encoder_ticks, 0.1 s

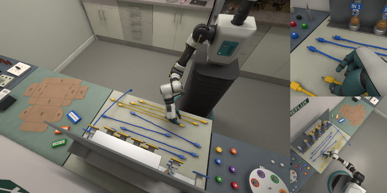R joints 17 17 112 41 -79 27, 523 -191 880, 2 58 -81, 100 -4 -1, 15, tips 16 25 124, 15 68 126, 7 44 74, -10 40 66, -22 39 59. Torso joints 313. Base. Camera 922 -268 1679, -54 -20 -82, -30 95 -4
2242,2243,3320,2519,1144,2358,15,16,25,124,15,68,126,7,44,74,-10,40,66,-22,39,59,313,0,0,2048

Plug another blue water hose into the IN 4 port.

2242,2242,3320,2519,1144,2357,16,16,25,124,15,69,126,7,44,74,-10,40,66,-21,39,59,313,-8,-44,2095
